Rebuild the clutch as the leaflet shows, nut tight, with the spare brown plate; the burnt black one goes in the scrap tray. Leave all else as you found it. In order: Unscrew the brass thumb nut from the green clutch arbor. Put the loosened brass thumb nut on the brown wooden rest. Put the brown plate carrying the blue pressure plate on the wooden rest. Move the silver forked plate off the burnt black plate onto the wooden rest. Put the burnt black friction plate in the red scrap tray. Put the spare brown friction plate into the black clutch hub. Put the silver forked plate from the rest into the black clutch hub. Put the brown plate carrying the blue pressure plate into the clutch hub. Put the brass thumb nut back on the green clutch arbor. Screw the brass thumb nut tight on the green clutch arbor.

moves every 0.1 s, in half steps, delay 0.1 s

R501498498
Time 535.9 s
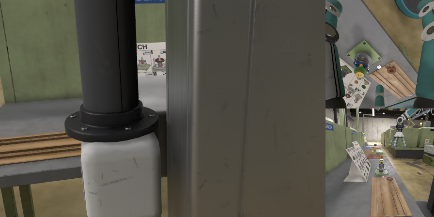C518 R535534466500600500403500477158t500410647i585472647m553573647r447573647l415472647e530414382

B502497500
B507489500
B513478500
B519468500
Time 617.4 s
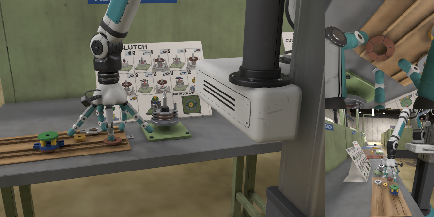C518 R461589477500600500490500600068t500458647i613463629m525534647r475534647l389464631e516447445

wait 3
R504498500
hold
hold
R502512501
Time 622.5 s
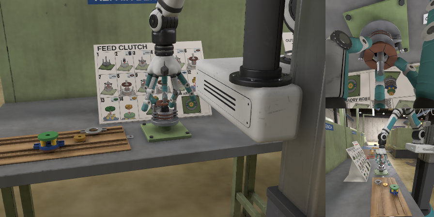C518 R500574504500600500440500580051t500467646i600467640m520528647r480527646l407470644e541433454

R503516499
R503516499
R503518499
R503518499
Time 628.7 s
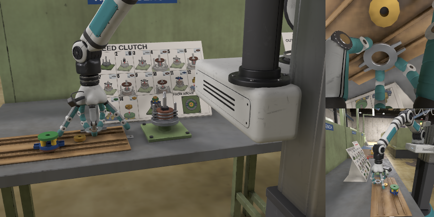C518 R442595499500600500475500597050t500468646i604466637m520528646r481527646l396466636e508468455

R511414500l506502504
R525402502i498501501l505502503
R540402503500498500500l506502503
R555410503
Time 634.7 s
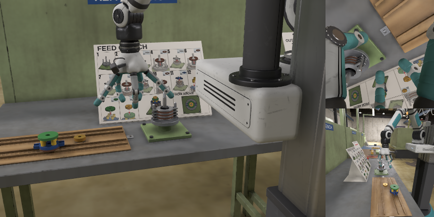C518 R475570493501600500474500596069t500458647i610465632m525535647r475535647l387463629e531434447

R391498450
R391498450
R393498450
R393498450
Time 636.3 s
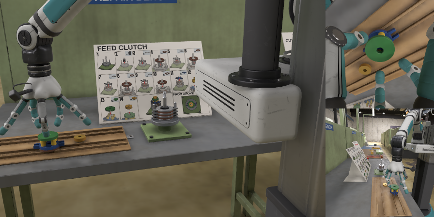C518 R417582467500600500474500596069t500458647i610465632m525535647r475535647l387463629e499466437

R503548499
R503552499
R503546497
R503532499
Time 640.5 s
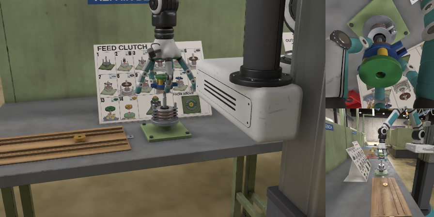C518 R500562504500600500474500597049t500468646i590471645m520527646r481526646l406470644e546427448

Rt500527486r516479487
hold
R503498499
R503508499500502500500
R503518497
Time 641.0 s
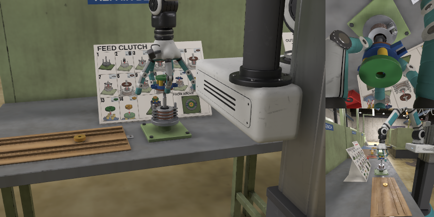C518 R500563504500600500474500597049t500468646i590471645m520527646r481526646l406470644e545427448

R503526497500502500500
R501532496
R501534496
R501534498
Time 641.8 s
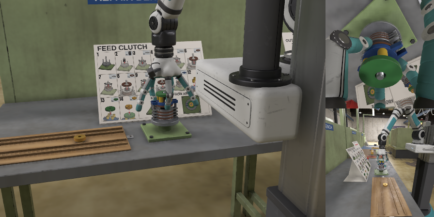C518 R500576504501600499476501597049t500468646i590471645m520527646r481526646l406470644e540433455

hold
Rr517480487
hold
hold
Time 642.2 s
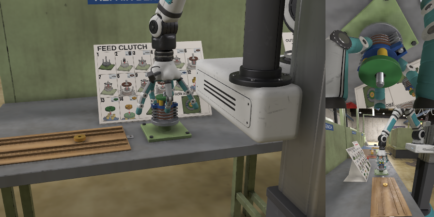C518 R500578504500600500476500597049t500468646i590471645m520527646r481526646l406470644e539435455

R503500499t500514494m492488494r509489494
Rt500499500m499500500r500499500
Rm500501500r499500500
Rr499500500
Rt500500499r500501500
Rm500501500r500501500
Rt500496500i502500499m503504500r497504500l499500499
Rt500492501i512496493m505507500r494508500l490497493
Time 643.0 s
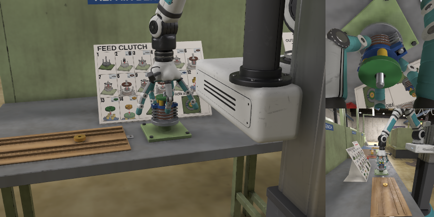C518 R500579504500600500476500597055t500465646i590471645m521529646r480528647l406470644e539435456

Ri516495490m504505500r496506500l486495490
Rt500496501i515495490m502502500l488496491
Rt500499500i512496491l490497492
Ri508498493
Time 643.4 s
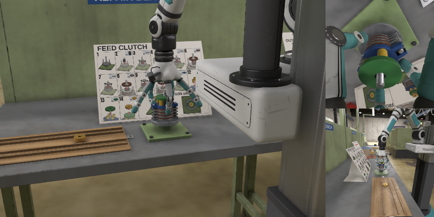C518 R500579504500600500476500597069t500457647i606465635m525534647r475535647l393465634e539435456

R503486499i505499496l496499496
R503468499i502499498l498499498
R501446496i504499497
R501426498i502499498
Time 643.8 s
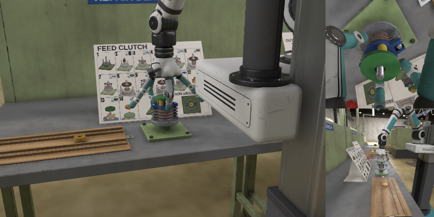C518 R500574504500600500476500597069t500457646i611464631m525534647r475535647l388464630e540433454

R490424494500490500500
R466436488500478500500
R435456480500464500500
R406476471500446500500
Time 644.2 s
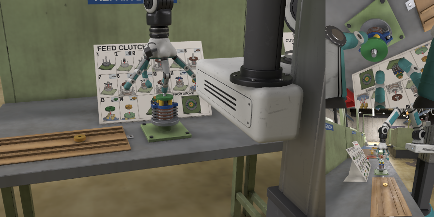C518 R497561502500600500468500595069t500457646i613463629m525534647r475535647l388463629e544427447

R389490464500432500500
R384498462500422500500
R384506462499416502500
R386514463499414502500
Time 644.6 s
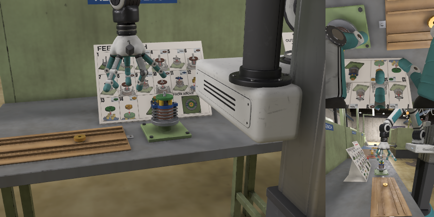C518 R470558494501600500422500563069t500457646i613463629m525534647r475535647l388463629e534431444

R389526464499414502500
R393540466499414502500
R404560470499420502500
R420580474499428502500
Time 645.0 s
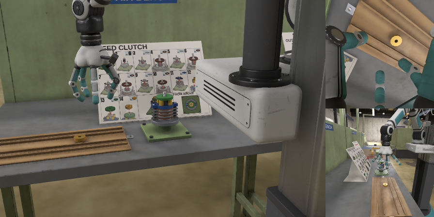C518 R446566487501600500400501502069t500457646i613463629m525534647r475535647l388463629e519442444

R445588480499440502500
R472584489501456503500
R489566496501472503500
R499542497501486503500
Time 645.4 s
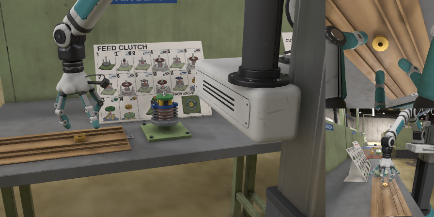C518 R435584483501600500407501462069t500457646i613463629m525534647r475535647l388463629e507458446

R503520499
R504506500
hold
hold
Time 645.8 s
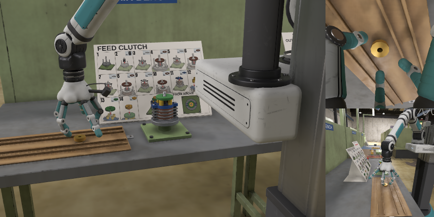C518 R435589484500600500409500459069t500457646i613463629m525534647r475535647l388463629e505462446

hold
R503512499t500503500m498497500r502496500
R503528499t500505500m497496500r503495500
R503532499m497496500
R503526499t500505500m497496500r503495500
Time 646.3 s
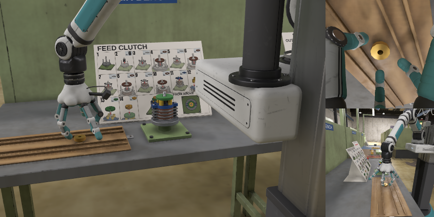C518 R435592484500600500409500459064t500460646i613463629m524532647r477532647l388463629e505464447

R503514499t500505500m497496500
Rt500503499r502497499
R503498499t500512496i498501502m494491497r507491496l504501503
Rt500519492i494502505m490486493r511485493l506502505
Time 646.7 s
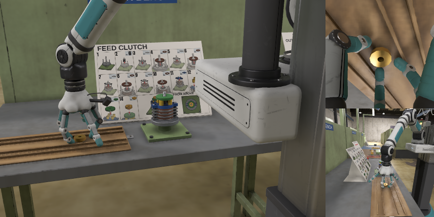C518 R435596484500600500409500459052t500466646i613463629m519528646r480528647l388463629e504467448

Rt500514494i493502506m492489495r508489495l506502505
Rt500492504i502499498m504505503r496505503l496499497
Rt500495503i503499497m502503502r498503502l496499497
Rt500502500i499501501m499498500r501499500l502501502
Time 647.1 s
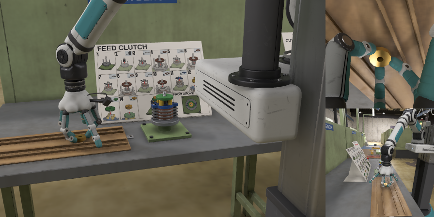C518 R435596484500600500409500459033t500476643i608465633m515521644r486520644l392465633e504467448

Rt500510496i494502505m495493497r505493497l506502505
Rt500497502i503499497m502502502r498502502l498499498
R503494499t500495503m502503502r497503502
R503478499t500500501i503499498m499499500r501500500l497499498
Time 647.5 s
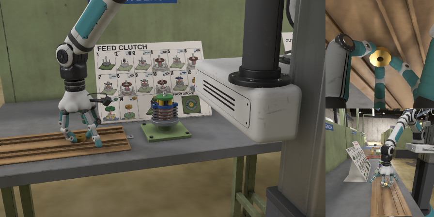C518 R435596484500600500409500459033t500476644i607465634m515520645r486520644l392465634e504467448

R503458499500496500500t500509496i495502504m495493497r505494497l505502504
R508432501500482500500t500512495i494502505m494491496r506492496l506502505
R518412503500470500500t500498502i503499497m501501502r499501502l497499497
R529404507500460500500t500496504m501501503r499501503
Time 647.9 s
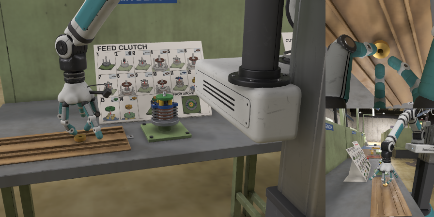C518 R435588484500600500411500454024t500481642i607465634m512517644r488517643l395466636e506461447

R543408511500452500500t500497504m500501503r499501503
R559416515500444500500t500502501m498497501r501498501
R572426520499440497500t500502499m499498499r501499499
R582440522499438497500t500507497i497501503m496494497r504494497l500500499
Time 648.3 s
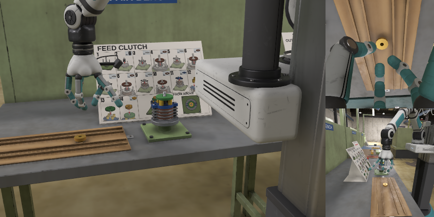C518 R444568487499600500433500426028t500478647i613464629m513517647r487518647l390464632e516445445

R587452524500438500500t500502500i500499500m499499500r501498500l498499498
R593464527500436500500t500502499i499500501m498498499r501498499l498499498
R597472528501436498500t500506497i495502504m496495497r503496498l500500499
R598480529501436498500t500499501i501500499m500500501r499501501l497499497
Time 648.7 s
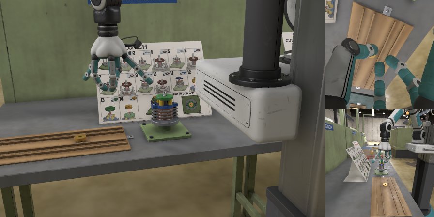C518 R462557492499600500475500403020t500482645i612463630m510514646r489515645l391464632e529434444

R599486527501438498500t500502500i500500501m499499500r501499500l498499498
R601492528501444498500t500505498i495501504m497496498r503496498l499500500
R599498527500450500500t500497502i501500499m502503502r499502502l496499496
R591508526500458500500i503499497m503504502r498503502
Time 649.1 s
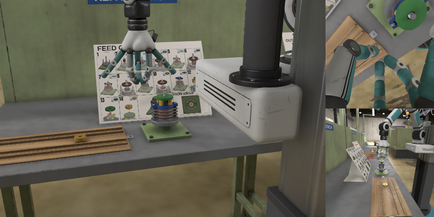C518 R484555499500600500520500402013t500486644i610464632m508511645r491513644l391464633e541427444

R577518522501466498500i504499497l496499496
R550524514501478498500i503499498
R523524503500488500500i504499496
R507514499i503499497
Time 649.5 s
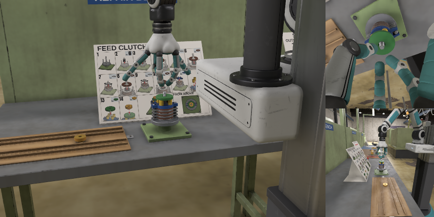C518 R500558504500600500544500410022t500481647i610464632m511515647r489515646l388464629e547426446

Ri503499497
R503498499
Ri503499497
R501496498t500499500m501501500r499501500
R493484497500506500500t500495500m503504500r497504500
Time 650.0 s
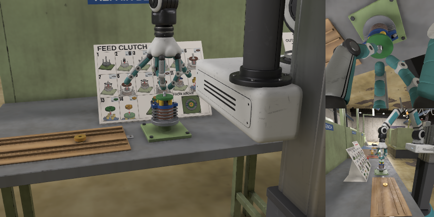C518 R500560504500600500546500411022t500481647i611464631m511515647r489515646l387463629e546426447

R480472492500514500500t500492500m505507500r495507500
R451472482500530500500t500490500m506509500r494509500
R422478475500544500500t500489499m507510500r493510500
R402490469500558500500t500489499m507510500r493510500
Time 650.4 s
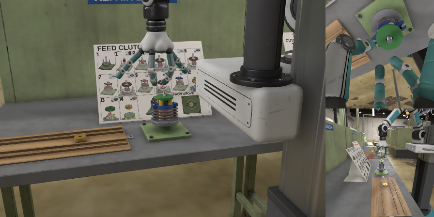C518 R492556501500600500531500405041t500471647i611464631m516523646r483523646l387463629e545426445

R395498466500570500500t500489500m507509500r493509500
R395504466500578500500m505507500r495507500
R397508467500582500500t500496500
R399518468499582502500t500498500
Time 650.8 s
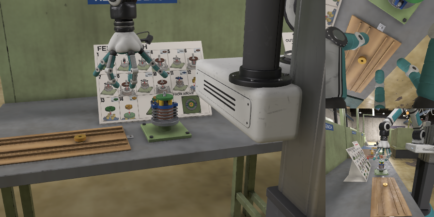C518 R469556495501600500478500403066t500459646i611464631m524533646r476533646l387464629e534431444

R403526467501584503500m501501500
R407540469501584503500
R411552470499582502500
R424572476499576502500
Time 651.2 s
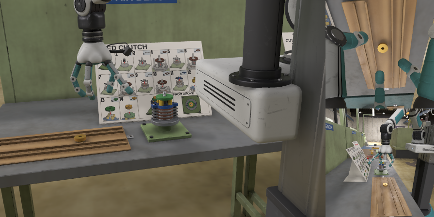C518 R450562489501600500430501429069t500458646i611464630m525534646r475534646l387464629e521441444

R439586480501570503500
R460588486501556503500
R481578493501542503500
R495556496499524502500
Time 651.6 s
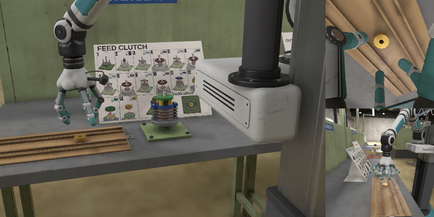C518 R435580484501600500404501473069t500458646i611464630m525534646r475534646l387464629e508456446

R501534498499512502500
R502514501
R504502500
hold
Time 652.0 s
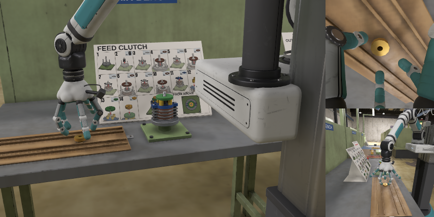C518 R434589484500600499401500485069t500458646i611464630m525534646r475534646l387464629e505462447

hold
R505514498500482500500t500501500i501500499m500499500
R506528496500468500500t500504500m498497500r502497500
R505532498500476500500t500504500m497496500
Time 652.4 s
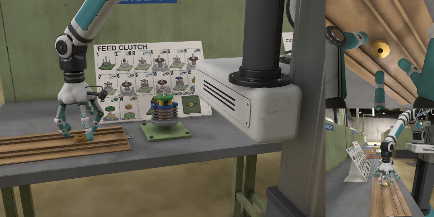C518 R435590484500600499402500480069t500458646i611464631m525534646r475534646l387464629e505463447

R503526499t500504500i502499498r502497500
R503514499502498501500t500504500m497496500r502497500
Rt500504500m497496500r502497500
Rt500503500r502497500
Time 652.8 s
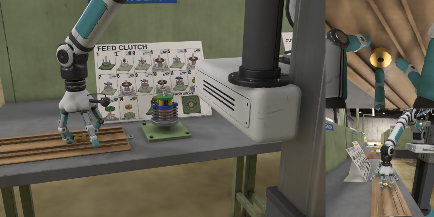C518 R435596484500600500405500469057t500464646i611464631m521529646r478530646l387464629e504466448

Rt500501500m499499500r500499500
R503498499
Rt500504500m498497500r502498500
Rt500507500m496494500r504495500
Rt500510500m494492500r506492500
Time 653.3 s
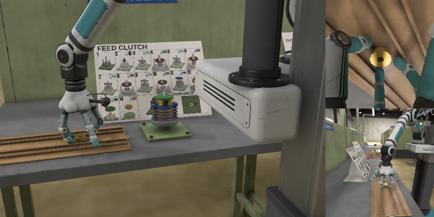C518 R435596484500600500405500469050t500468646i612464630m519526646r480528646l387464629e504466448

Rt500511500m493491500r507491500
Rt500504500m497496500r506491500
Rt500502500m500501500r503496500
Rt500504498m497496498r501499499l500500501
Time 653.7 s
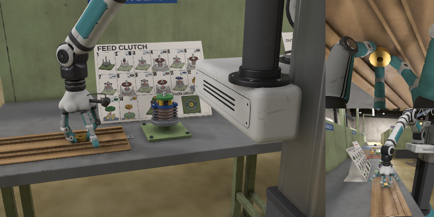C518 R435596484500600500405500469033t500476647i612464630m515520647r485520647l387464629e504466448

Rt500509495i498501501m495493496r503496496l503501503
Rt500510495i494502505m494491496r504495496l506502505
Ri493502506r505494497l506502505
Ri495502504r505494497l506502505
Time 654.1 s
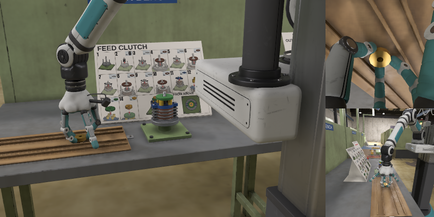C518 R435596484500600500405500469031t500478646i605466636m514519647r485520646l391465633e504466448

Rt500509496i497501502l506502505
Ri497501502l506502504
R503496499i496501502m495491495r505493496l506502504
R503486499t500510495i496501503l506502504
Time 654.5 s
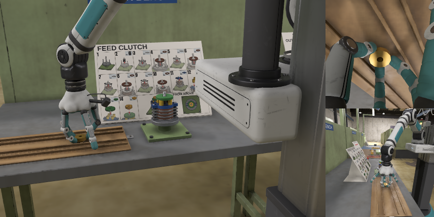C518 R435596484500600500405500469031t500478646i601467639m514519647r486520646l399467638e504466448

R503476499i495501503m494491495l507502504
R503472499t500511495l507502504
R503474497i500501500l507502504
R503482499t500512494i499501500m494490495r506492496l506502503
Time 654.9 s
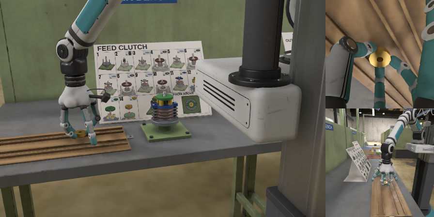C518 R435592484500600500405500469031t500478646i595469643m514519647r486520646l406470643e505464447

R503492499t500513494
Ri498501501
Ri496501502
R501494498
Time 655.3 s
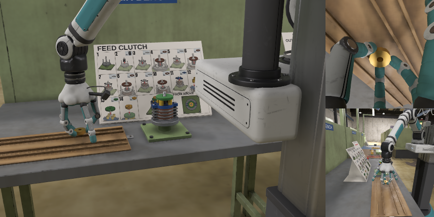C518 R435590484500600500405500469030t500478646i594470643m514519647r486520646l411471645e505463447

R503476499500496500500m493489494
R504454500500488500500
R516426502500472500500i498501501
R528406505500458500500
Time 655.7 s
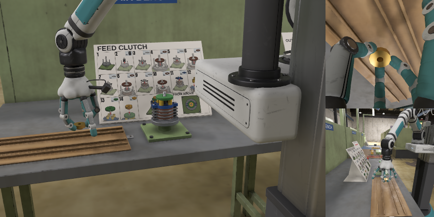C518 R436584484500600500407500463030t500478646i591471645m514519647r486520646l411471645e507460446

R545402512500446500500
R562412518500438500500
R579428523498434499500
R589440525498428499500
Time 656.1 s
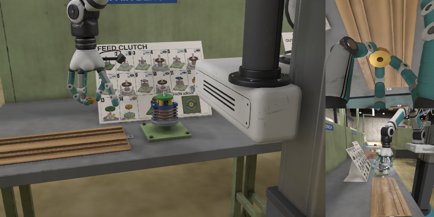C518 R446564487499600500431500428030t500478646i590471645m514519647r486520646l411471645e517445444

R597456528501426498500
R602466530501424498500
R605476529501426498500
R607482530500428500500
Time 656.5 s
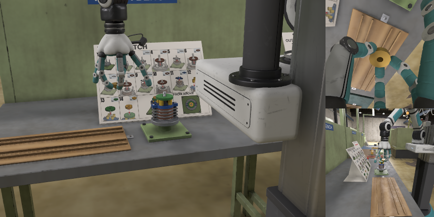C518 R468556494500600500480500402030t500478646i589471645m514519647r486520646l411471645e531433444

R607490530500432500500
R604496531501436498500
R598508529501446498500
R587518524500458500500
